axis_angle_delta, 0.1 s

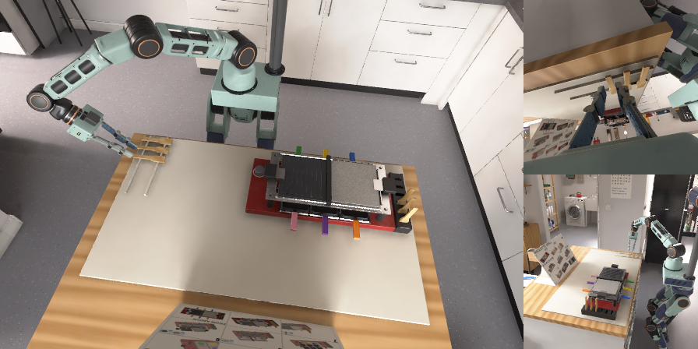R 423 -323 60, 0 71 -71, -100 -1 0, 24. Base. Camera 1040 194 892, -57 -4 -82, -13 99 4

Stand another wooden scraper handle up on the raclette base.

position: 0.0 0.1 -1.9; rotation: 0.07 0.28 0.96 0.2
